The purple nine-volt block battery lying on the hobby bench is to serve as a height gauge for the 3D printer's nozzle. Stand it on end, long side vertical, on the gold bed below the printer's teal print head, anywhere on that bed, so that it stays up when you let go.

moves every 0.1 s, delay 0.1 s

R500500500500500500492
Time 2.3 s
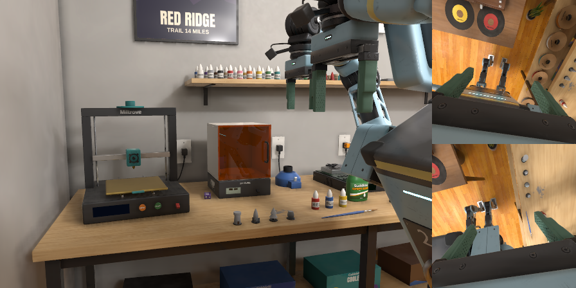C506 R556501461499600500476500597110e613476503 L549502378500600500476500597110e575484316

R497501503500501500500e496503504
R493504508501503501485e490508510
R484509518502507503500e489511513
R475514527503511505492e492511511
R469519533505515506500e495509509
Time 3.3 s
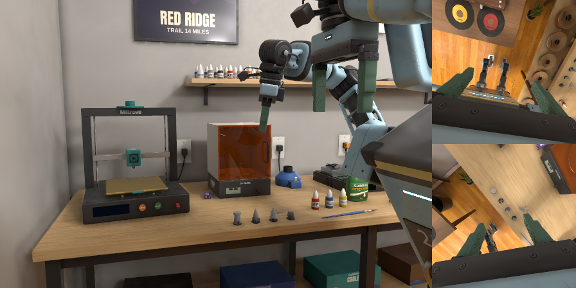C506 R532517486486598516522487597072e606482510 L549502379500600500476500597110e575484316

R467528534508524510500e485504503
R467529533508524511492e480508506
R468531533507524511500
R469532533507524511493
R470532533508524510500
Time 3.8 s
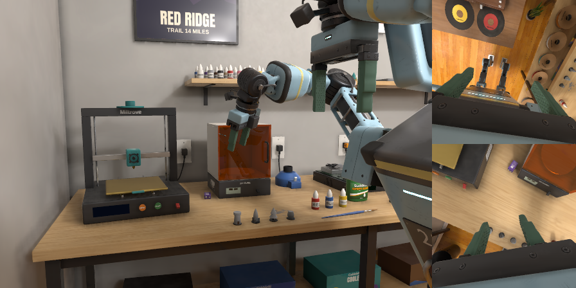C506 R514533504481591538566483574049e597484512 L549502379500600500476500597110e575484316

R472533532508524510492
R473534533507523510500
R475535534507522510500
R477536534507521510500
R478538534507520510500
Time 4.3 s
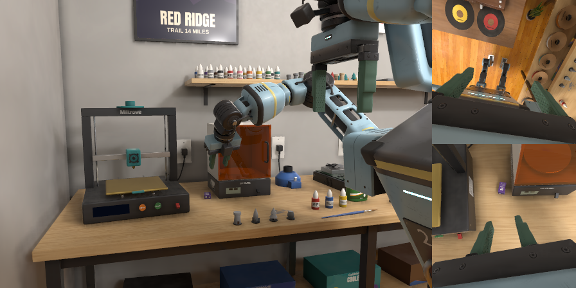C506 R500552523487581557593490536041e580486508 L549502379500600500476500597110e575484316

R481539534506519508500
R485539534505517507500
R488535532503511506500
R492530527502505503500
R496521519501501501500
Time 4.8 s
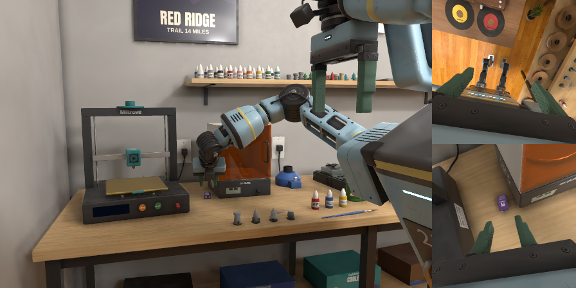C506 R491573542496574567600499506041e561499507 L549502379500600500476500597110e575484316

R498513512
R499506506
R500503502
hold
hold
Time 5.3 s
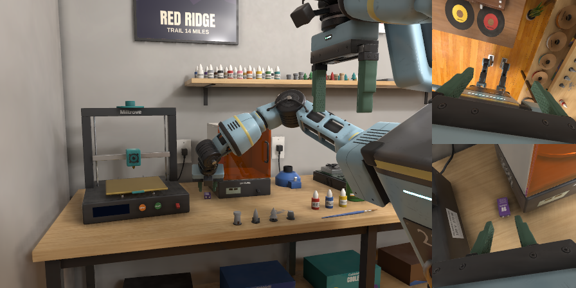C506 R490577545496574567600500507041e561501508 L549502378500600500476500597110e575484316

hold
R500502504
R499506509
R499511515
R499514518
R499515517
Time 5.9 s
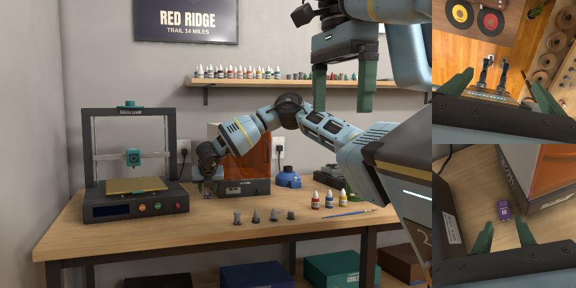C506 R490580549496574567600500506041e560504509 L549502378500600500476500597110e575484316

R499513514
R499509509
R499505505
R500502502
hold
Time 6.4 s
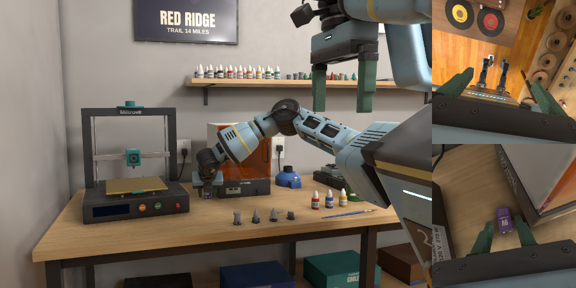C506 R490586556496574567600500507041e559509510 L549502378500600500476500597110e575484316

R500500500500500500460
hold
hold
hold
hold
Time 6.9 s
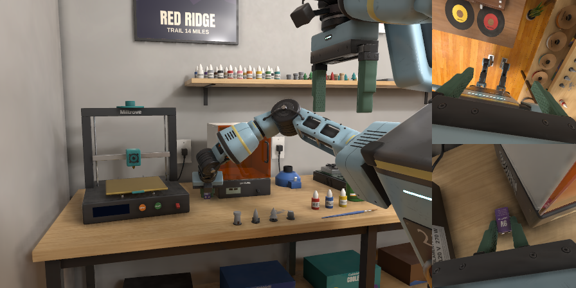C506 R490586556496574567600500507025e559509510 L549502378500600500476500597110e575484316

hold
R500495500
R500490498
R500482494
R501477490
R501478487
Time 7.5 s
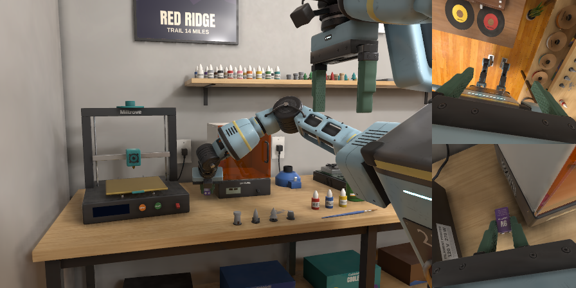C506 R490579553495574567600500507025e561505510 L549502379500600500476500597110e575484316

R501482487
R500490492
hold
hold
hold
R498494498498502502500
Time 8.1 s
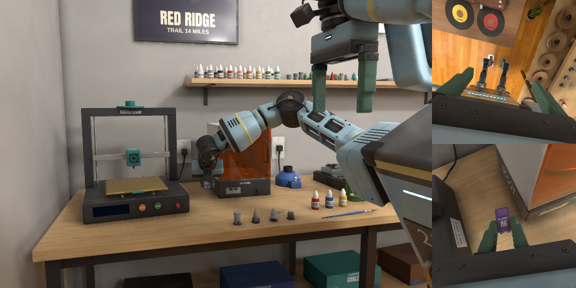C506 R490574550496574567600500506025e562502509 L549502379500600500476500597110e575484316

R496488496496505505500
R492480491492510509500
R488475487488514513500
R484474483485517517500
R482477481484520518500
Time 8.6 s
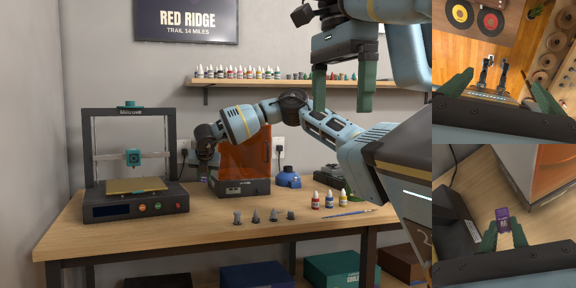C506 R486566546494581558599513492025e563500509 L549502379500600500476500597110e575484316

R481481481483520519500
R480484480483520519500
R480485480483520520500
R479487480483520520500
R478489480483520519500
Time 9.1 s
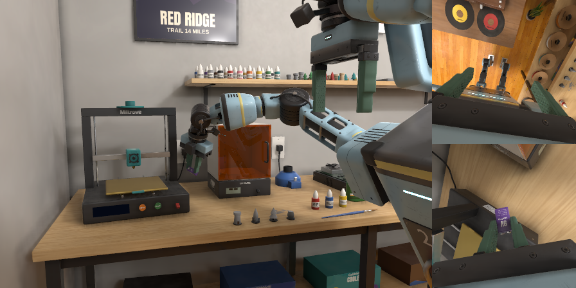C506 R475555534478592532574538444025e563500509 L549502378500600500476500597110e575484316

R478491481483521519500
R477493481482521520500
R477494481482520520500
R476495481483520520500
R474496482483520520500
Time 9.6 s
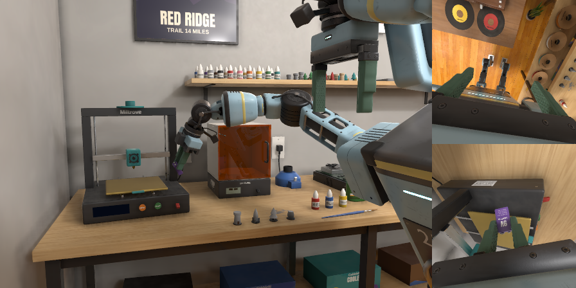C506 R462550524453587515531532411025e564501510 L549502379500600500476500597110e575484316

R473499483483520519500
R473502484484519518500
R474506486486517516500e491503495
R476508489488514514500e490503493
R479511492492509510500
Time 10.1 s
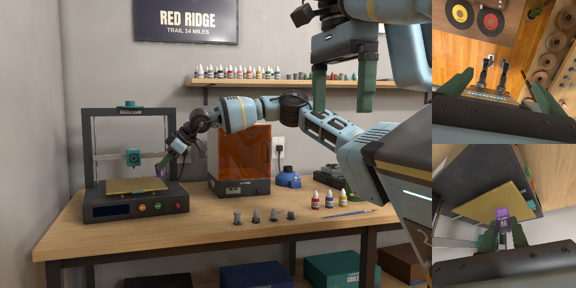C506 R447551515431571513489507401025e560502508 L549502378500600500476500597110e575484316

R482511495495505506500
R487509497
R493506499
R497502500
hold
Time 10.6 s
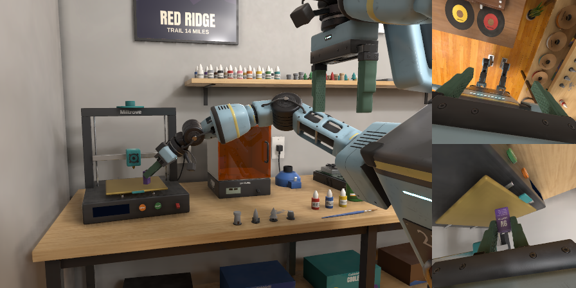C506 R440555513427567513482500402025e555504505 L549502379500600500476500597110e575484317

hold
R500501500
R500503500
R500504500
R501505500
R501505500
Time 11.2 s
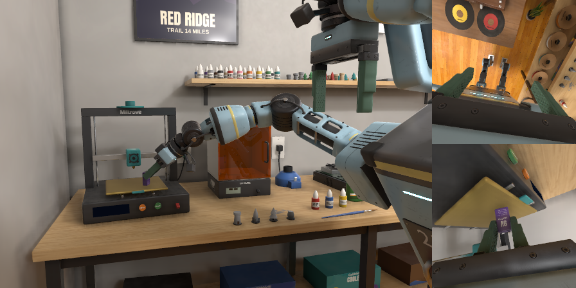C506 R440557513427567513482500402025e555504504 L549502379500600500476500597110e575484317

R500505500
R500505500
R500506500
R500500500500500500500
hold
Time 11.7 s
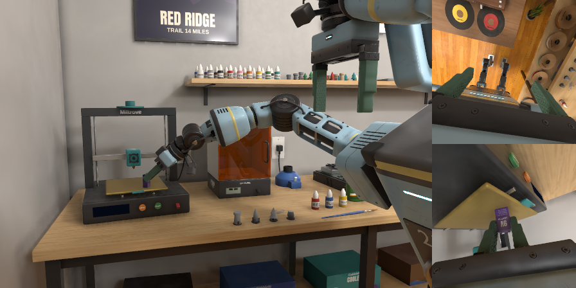C506 R440558513426566513482500402025e555504504 L549502378500600500476500597110e575484317

hold
hold
hold
hold
R500500500500500500530
hold
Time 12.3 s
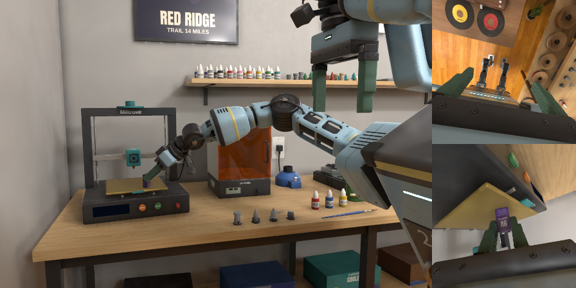C506 R440558513426566513482500402033e555504504 L549502378500600500476500597110e575484317

hold
hold
hold
R504497499
R509491498
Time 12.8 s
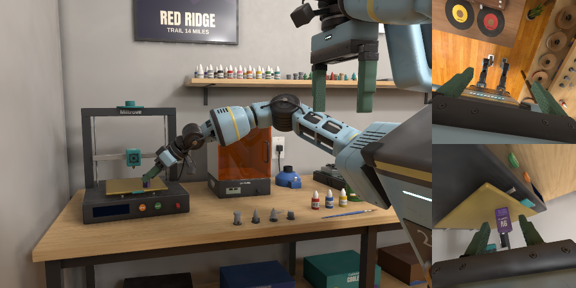C506 R440558513426566513482500402055e555504504 L549502378500600500476500597110e575484317

R517482497
R525473496500501499500
R529467495
R529465494
R524471496
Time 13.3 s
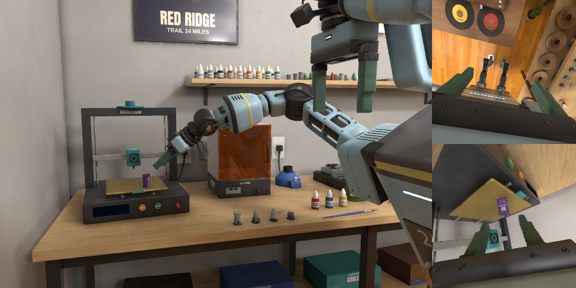C506 R454543511427566514481500402055e569494508 L549502378500600500476500597110e575484317

R516479497
R508490499
hold
R500500500
hold
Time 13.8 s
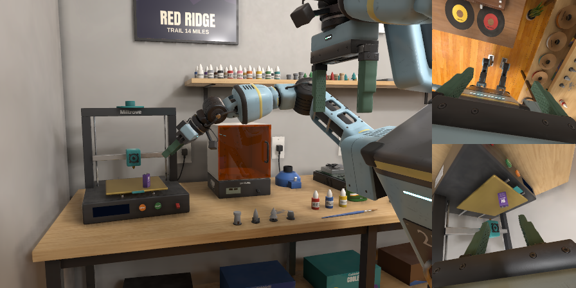C506 R458538510427567514481500402055e574491509 L549502379500600500476500597110e575484317

hold
hold
hold
hold
hold
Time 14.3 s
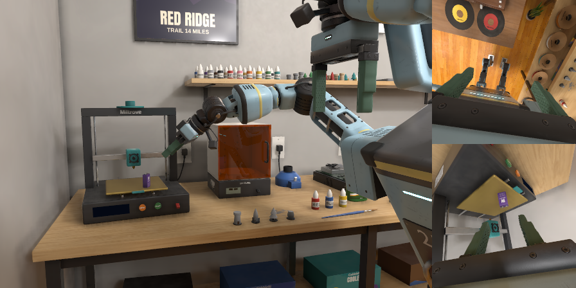C506 R458537510427567514481500402055e574491509 L549502378500600500476500597110e575484317

hold
hold
hold
hold
hold
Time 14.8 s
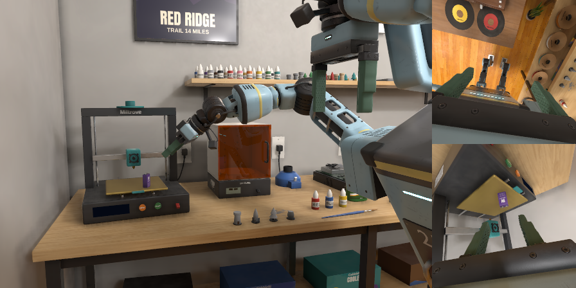C506 R458537510427567514481500402055e574491509 L549502378500600500476500597110e575484317

done
